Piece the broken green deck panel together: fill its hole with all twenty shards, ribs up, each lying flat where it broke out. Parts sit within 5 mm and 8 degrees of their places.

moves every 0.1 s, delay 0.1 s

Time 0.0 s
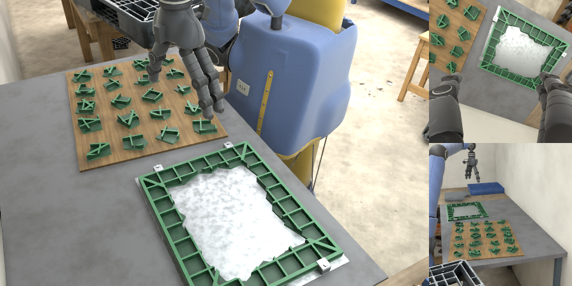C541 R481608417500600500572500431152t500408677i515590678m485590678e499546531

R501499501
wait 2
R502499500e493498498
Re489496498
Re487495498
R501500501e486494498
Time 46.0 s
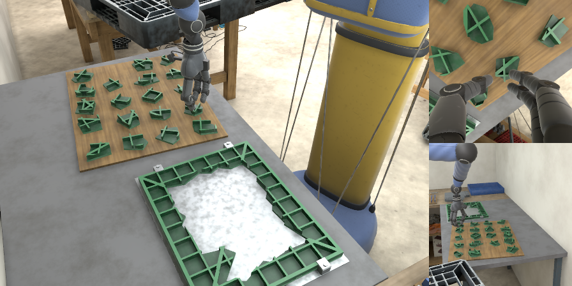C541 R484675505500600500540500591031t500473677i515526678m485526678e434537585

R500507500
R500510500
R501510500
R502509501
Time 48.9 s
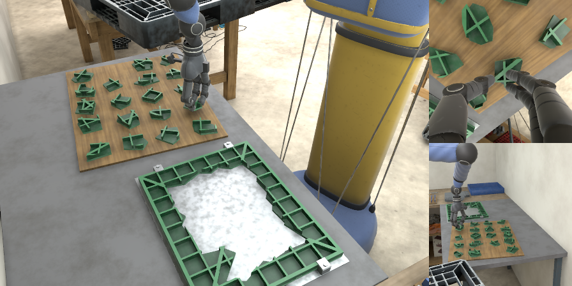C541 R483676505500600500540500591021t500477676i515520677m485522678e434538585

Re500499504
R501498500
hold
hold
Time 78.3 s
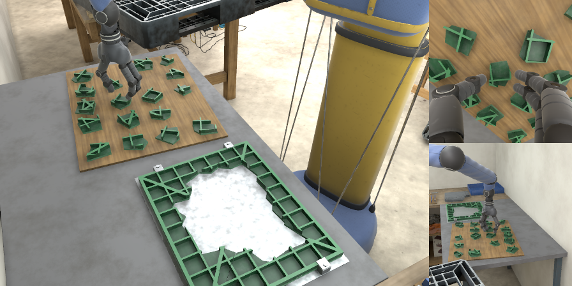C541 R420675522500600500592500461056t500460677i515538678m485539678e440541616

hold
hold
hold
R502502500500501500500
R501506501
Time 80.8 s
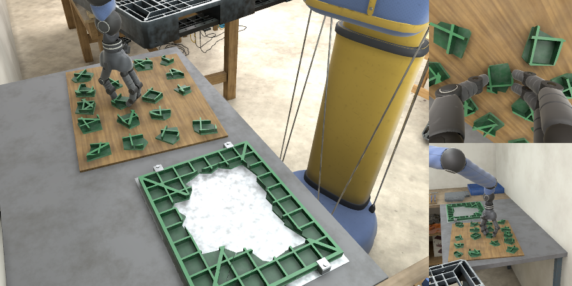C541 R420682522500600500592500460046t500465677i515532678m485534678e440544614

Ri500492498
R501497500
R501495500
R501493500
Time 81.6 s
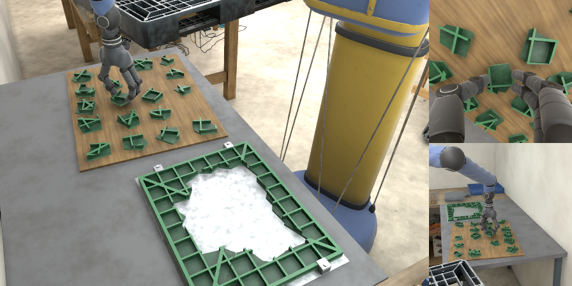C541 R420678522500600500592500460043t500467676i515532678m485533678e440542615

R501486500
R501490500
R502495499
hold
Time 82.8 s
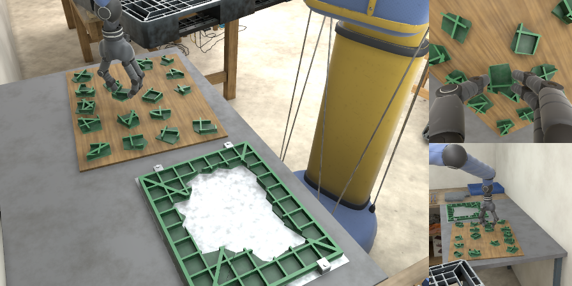C541 R425669513500600500595500470043t500467676i515532678m485533678e439539612

R525498456500483500500e491500458
R526499455500481500500e492500457
R527499455500480500500e494503456
R526496454500479500500e495500453
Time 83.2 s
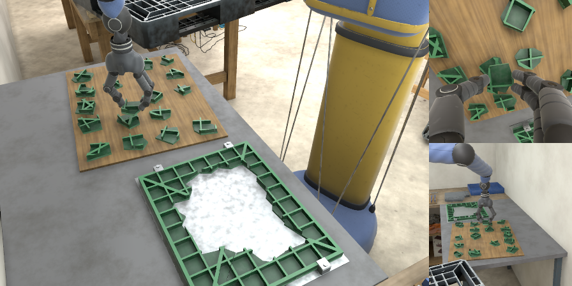C541 R436669492500600500600500497043t500467676i515532678m485533678e435539593

R526498455500478500500
R527499455500476500500
R526497455499476500500
R526499455499475500500e503500451
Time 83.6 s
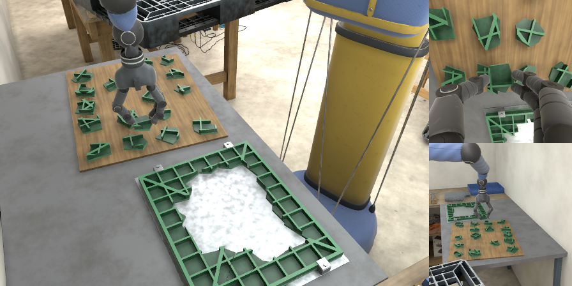C541 R447668472501600500595499532043t500467676i515532678m485533678e433539572

R526498455500475500500e504498450
R527498454499474500500e506499451
R527499454499474500500e508502452
R525496454499475500500e511497451
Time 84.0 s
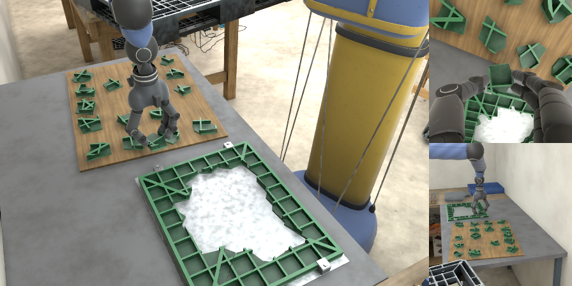C541 R458669451501600500575499566043t500467676i515532678m485533678e435539549

R527499455500474500500
R526498455500475500500
R526500455500475500500
R526497454499475500500
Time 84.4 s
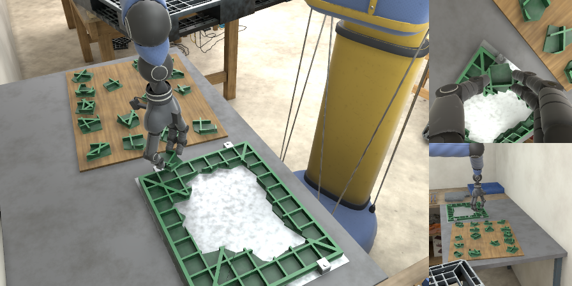C541 R469669431501600501543498590043t500467676i515532678m485533678e441537526

R526498454499477500500e521498452
R526498455499478500500e523496452
R526498455499479500500
R526498455499480501500
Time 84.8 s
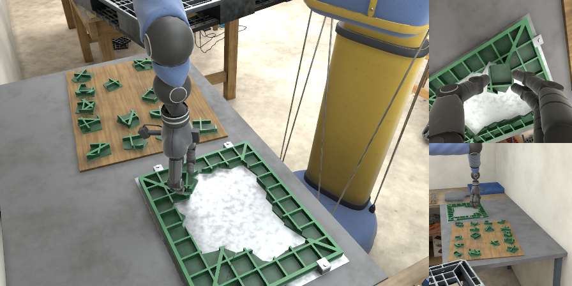C541 R480668410502600501508498600043t500467676i515532678m485533678e451536505

R525499457500482501500
R524499458500484500500
R522501463499486500500
R519504469499489500500
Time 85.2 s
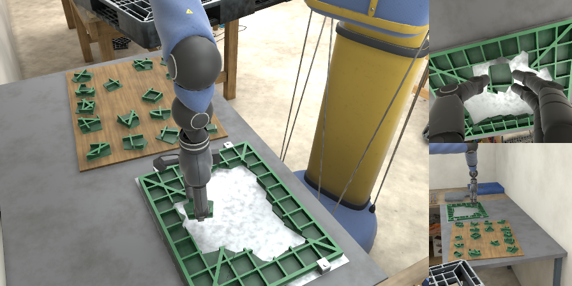C541 R490669390501600502481498598043t500467676i515532678m485533678e464535485

R515508476499492500500
R510511483499494501500
R507512490499496501500
R504510496
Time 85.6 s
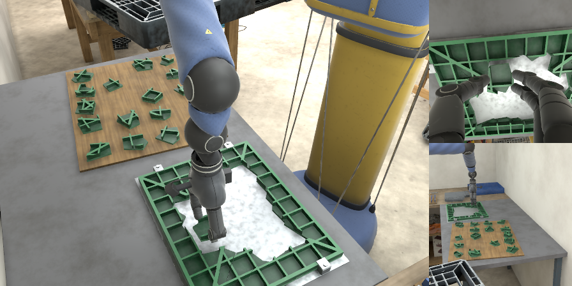C541 R495673380501600502469498595043t500467676i515532678m485533678e473538475

R502507499
R501504500
R501502500500499500500
hold
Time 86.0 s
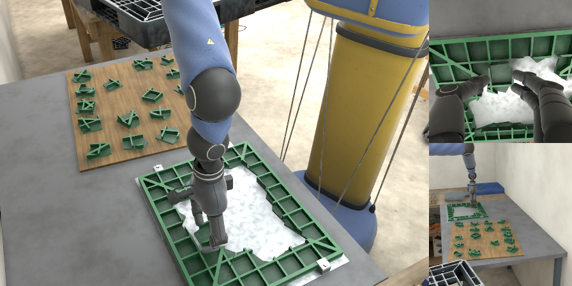C541 R495677380501600501468499595043t500467676i515532678m485533678e474541473

R502499501
R502499501
hold
hold
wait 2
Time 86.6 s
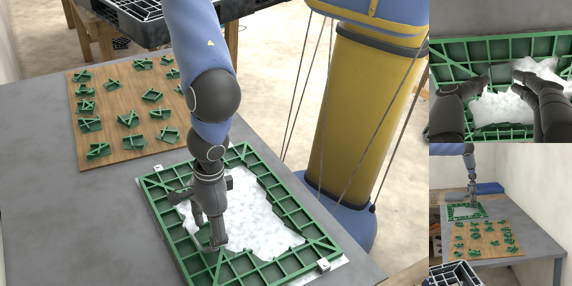C541 R495677380501600501468499595043t500467676i515532678m485533678e474541473

R501499501
hold
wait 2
R501500500500500501500
R501501500501501501500
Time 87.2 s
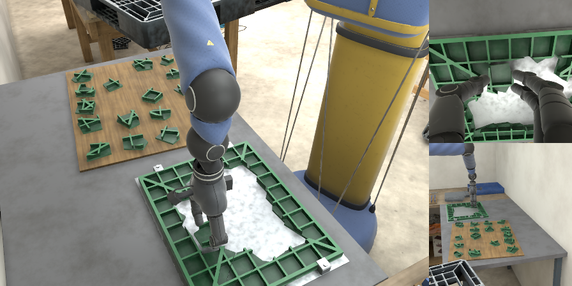C541 R495677380501600501468499595043t500467676i515532678m485533678e474541473

R502502501
R502503501500500501500
R501504500
R501505500
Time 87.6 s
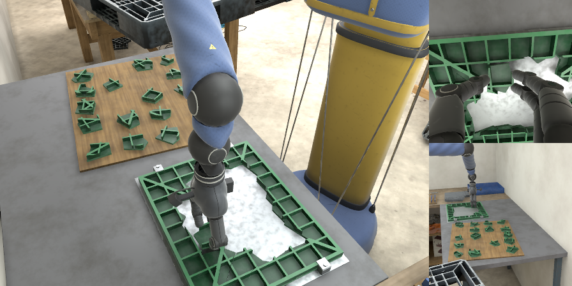C541 R495679380499600502468498595043t500467676i515532678m485533678e475542473

R501506501
R501506501
R501505500
R501504500
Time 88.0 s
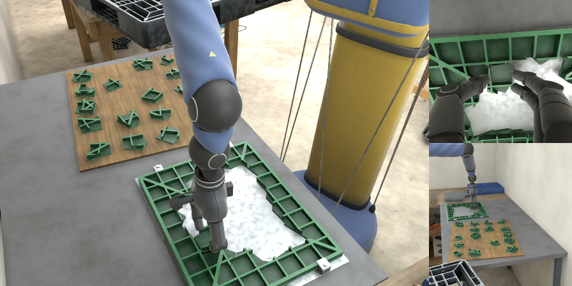C541 R495682380499600502468498595043t500467676i515532678m485533678e476544472

R501502499
R501501499
R501501498
R500501498
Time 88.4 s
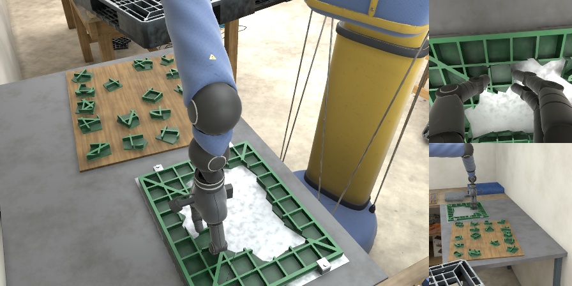C541 R495683380499600502468498595043t500467676i515532678m485534678e476545472

hold
hold
hold
R500501500t500504499i500496499m500495499
Rt500501500i500499500m500499500
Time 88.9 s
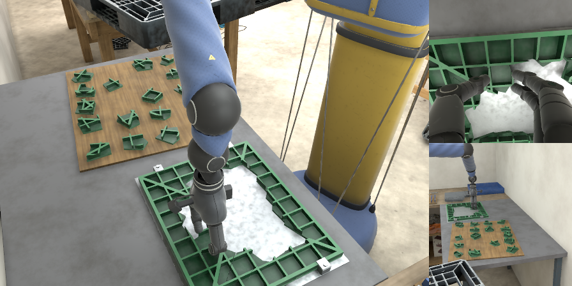C541 R495683379500600502468498595043t500467676i515532678m485534678e476545472

R500500500t500499500i500501500m500502500
R500499499t500497500i500503500m500503500
R500496500t500496500i500504500m500504500
R501492500t500494500i500505500m500504500
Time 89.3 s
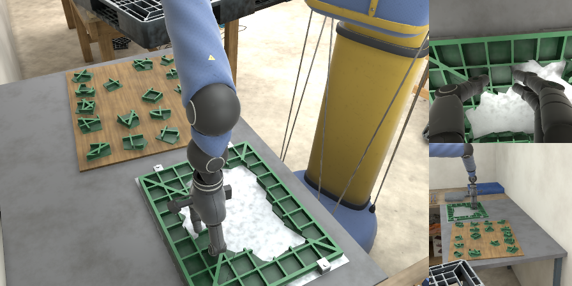C541 R494683379499600502468498595048t500465676i515535678m485537678e477545472

R502488500
R502486501m500501500
R501487501
R501490500
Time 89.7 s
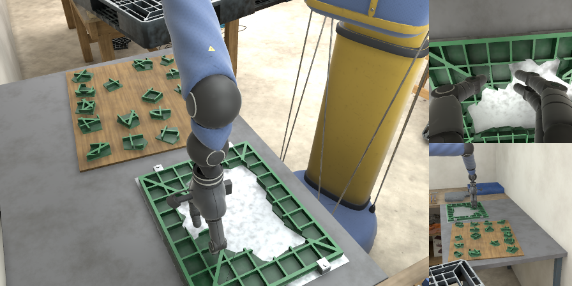C541 R494678379499600502468498595056t500460676i515539678m485539678e476542472

R501494500
R501496500
hold
hold
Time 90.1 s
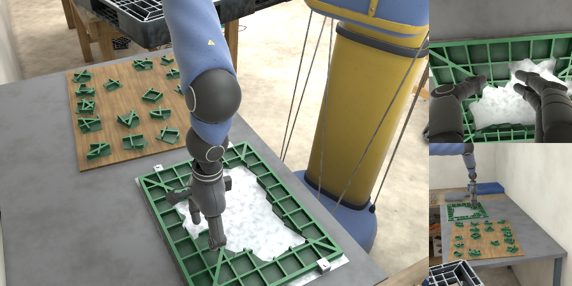C541 R494676379499600502468498595056t500460676i515539678m485539678e475541472

hold
R501492503500499500500t500508500i500492500m500491500
R499485507500498500500t500511500i500488500m500488500
R495483516500497500500t500511500i500488500m500488500e489485511
R492485526500496500500t500511500i500488500m500488500
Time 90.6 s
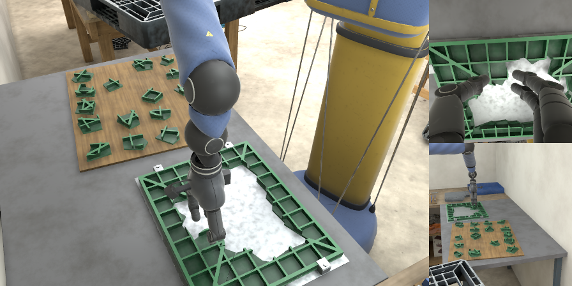C541 R493672381499600502466498594041t500468676i515531678m485531678e474538474

R488490537500494500500t500502500i500498500m500498500
R485494544500492499500t500502500i500497500m500497500
R483498547500490499500m500499500
R483499548500489500500t500505499i500496499m500495499
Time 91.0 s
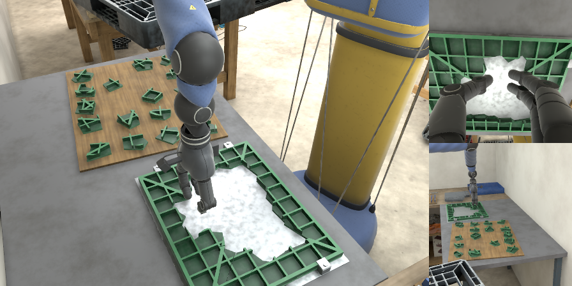C541 R487669398499600501457499590029t500473676i515525678m485525678e462531487

R483499549501489500500t500500501i500499500m500499500
R484499549501489500500t500503499i500497499m500497499
R484498549500488499500t500502500i500499500m500499500
R483498548500487499500m500498500e480490541
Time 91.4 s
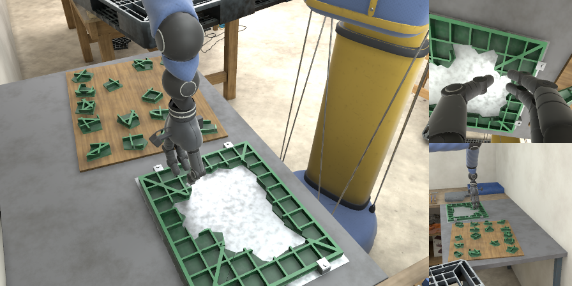C541 R479669420499600500442499581024t500476676i515522678m485522678e451527505

R482499550501487500500t500504499i500497499m500497499e483490539
R483499549501488500500t500500501i500499500m500499500e483495542
R483498549500489500500t500502499i500497499m500498499e481507551
R483499549500489500500t500499501i500501501m500501501e483510552
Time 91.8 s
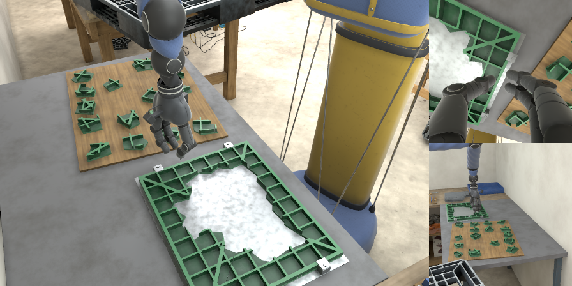C541 R471669442499600500427500568019t500478676i515520677m485520677e442523524

R483500548501490499500
R485499543501491499500
R487500538500492500500m500501500e491511546
R489501534500494500500e493518543
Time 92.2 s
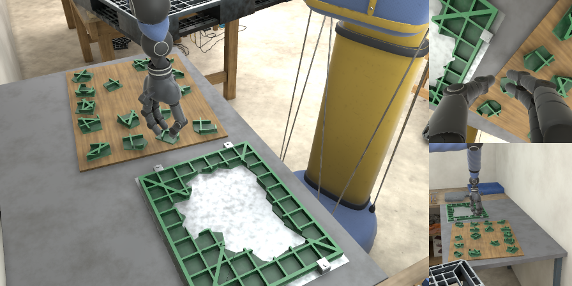C541 R464669463500600500417500556021t500478677i515521678m485521678e436524546

R491503530501496500500
R492505523501497500500
R496508513500498500500
R499508506
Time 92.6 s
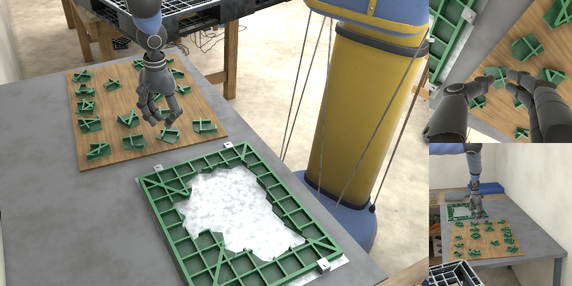C541 R459671475501600500414500551021t500478677i515521678m485521678e434528562

R501506503
R501504501
R501501500
R501500500
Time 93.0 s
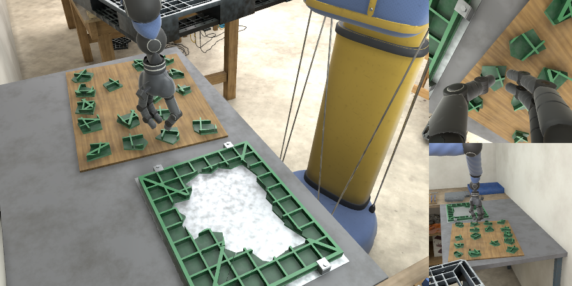C541 R459675476501600500414500551021t500478677i515521678m485521678e434530563

hold
hold
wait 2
R502502500501499501500
R502507500
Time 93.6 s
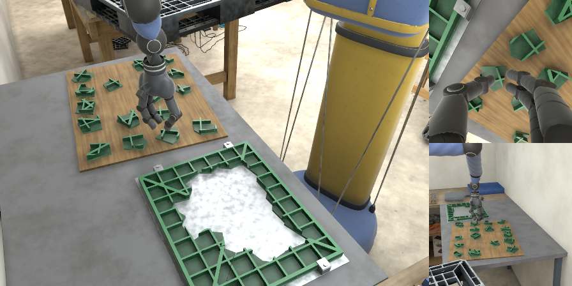C541 R459675476500600500414500551021t500478677i515521678m485521678e434531563

R502510500
R501510501
R501508501
R501506500
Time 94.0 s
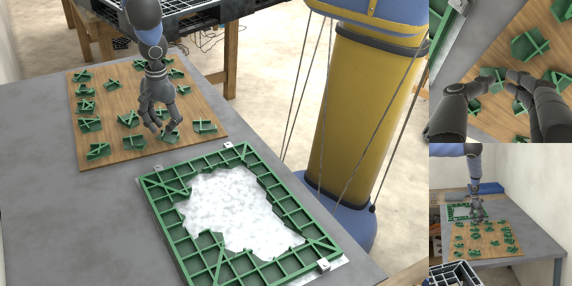C541 R459679476500600501413499550021t500478677i515521678m485521678e434533561

R502503500
R502501500
hold
hold
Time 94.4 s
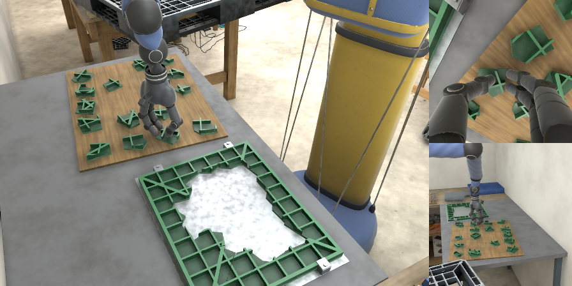C541 R459681476500600501413499550021t500478677i515521678m485521678e434535561

R501499500
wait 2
Rt500504500i500496500m500496500
Rt500505500i500495500m500495500
R502499501t500505500i500495500
Rt500505500i500495500m500495500
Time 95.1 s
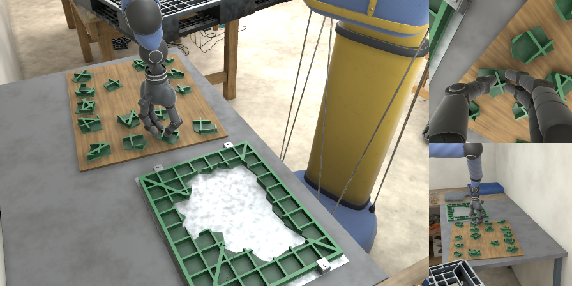C541 R459682476500600501413499550014t500481677i515518678m485518678e434535561

Rt500505500i500495500m500501500
Rt500499500i500495500m500501500
Rt500499500i500495500
Ri500495500
